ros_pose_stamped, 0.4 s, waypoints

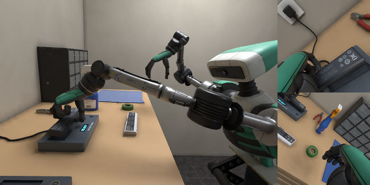R 469 -212 179, 0 0 -100, 100 0 0, 74, tips 15 2 125, 21 91 125, 4 92 125, -12 92 122, -27 94 108. L 821 90 43, 10 1 -100, -100 0 -10, 24, tips 17 -20 107, 17 -72 107, 6 -45 63, -10 -43 56, -22 -42 51. Camera 611 629 278, -5 -97 -22, -100 5 5
right_pose: {position: {x: 0.4688, y: -0.2117, z: 0.1794}, orientation: {x: 0.706, y: 0.708, z: 0.000, w: 0.003}}
right_gripper: {position: 0.0744}
right_thumb: {thumb_x: 0.0150, thumb_y: 0.0022, thumb_z: 0.1247}
right_index: {index_x: 0.0208, index_y: 0.0913, index_z: 0.1253}
right_middle: {middle_x: 0.0039, middle_y: 0.0918, middle_z: 0.1253}
right_ring: {ring_x: -0.0125, ring_y: 0.0921, ring_z: 0.1217}
right_little: {little_x: -0.0273, little_y: 0.0936, little_z: 0.1076}
left_pose: {position: {x: 0.8207, y: 0.0900, z: 0.0429}, orientation: {x: -0.706, y: 0.707, z: -0.033, w: 0.037}}
left_gripper: {position: 0.0237}
left_thumb: {thumb_x: 0.0167, thumb_y: -0.0198, thumb_z: 0.1069}
left_index: {index_x: 0.0166, index_y: -0.0723, index_z: 0.1073}
left_middle: {middle_x: 0.0063, middle_y: -0.0448, middle_z: 0.0630}
left_ring: {ring_x: -0.0101, ring_y: -0.0433, ring_z: 0.0555}
left_little: {little_x: -0.0222, little_y: -0.0421, little_z: 0.0506}

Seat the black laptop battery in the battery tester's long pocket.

right_pose: {position: {x: 0.4686, y: -0.2116, z: 0.1795}, orientation: {x: 0.706, y: 0.708, z: 0.000, w: 0.003}}
right_gripper: {position: 0.0745}
right_thumb: {thumb_x: 0.0151, thumb_y: 0.0019, thumb_z: 0.1249}
right_index: {index_x: 0.0207, index_y: 0.0911, index_z: 0.1254}
right_middle: {middle_x: 0.0043, middle_y: 0.0917, middle_z: 0.1253}
right_ring: {ring_x: -0.0125, ring_y: 0.0920, ring_z: 0.1217}
right_little: {little_x: -0.0272, little_y: 0.0936, little_z: 0.1078}
left_pose: {position: {x: 0.8202, y: 0.0891, z: 0.0304}, orientation: {x: -0.703, y: 0.710, z: -0.028, w: 0.034}}
left_gripper: {position: 0.0088}
left_thumb: {thumb_x: 0.0171, thumb_y: -0.0310, thumb_z: 0.1039}
left_index: {index_x: 0.0184, index_y: -0.0617, index_z: 0.1036}
left_middle: {middle_x: 0.0063, middle_y: -0.0449, middle_z: 0.0630}
left_ring: {ring_x: -0.0102, ring_y: -0.0435, ring_z: 0.0554}
left_little: {little_x: -0.0217, little_y: -0.0417, little_z: 0.0508}
